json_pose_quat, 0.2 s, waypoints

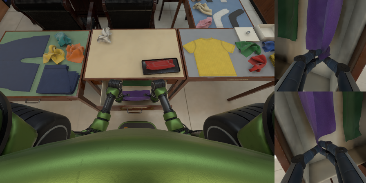R 382 -131 738, 25 0 -97, 96 -9 25, 0, tips 0 -5 146, 12 4 148, -12 3 147. L 382 137 739, 25 0 -97, -96 -9 -25, 0, tips 0 5 145, 12 -4 148, -12 -1 147. Base. Head 0 69. Camera 88 0 1638, 36 0 -93, 0 -100 0
{"right": {"position": [0.382, -0.131, 0.738], "rotation": [0.088, 0.731, 0.671, 0.093], "gripper": 0.000, "thumb": [0.000, -0.005, 0.146], "index": [0.012, 0.004, 0.148], "middle": [-0.012, 0.003, 0.147]}, "left": {"position": [0.382, 0.137, 0.739], "rotation": [0.087, -0.734, 0.667, -0.094], "gripper": 0.000, "thumb": [0.000, 0.005, 0.145], "index": [0.012, -0.004, 0.148], "middle": [-0.012, -0.001, 0.147]}, "base": [0.000, 0.000, 0.000], "head": [0.000, 1.198]}

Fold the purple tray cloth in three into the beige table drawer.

{"right": {"position": [0.379, -0.131, 0.736], "rotation": [0.083, 0.731, 0.671, 0.089], "thumb": [0.000, 0.010, 0.138], "index": [0.012, -0.009, 0.141], "middle": [-0.012, -0.008, 0.142]}, "left": {"position": [0.378, 0.137, 0.735], "rotation": [0.084, -0.734, 0.668, -0.090], "thumb": [0.000, -0.008, 0.139], "index": [0.012, 0.010, 0.141], "middle": [-0.012, 0.011, 0.141]}}
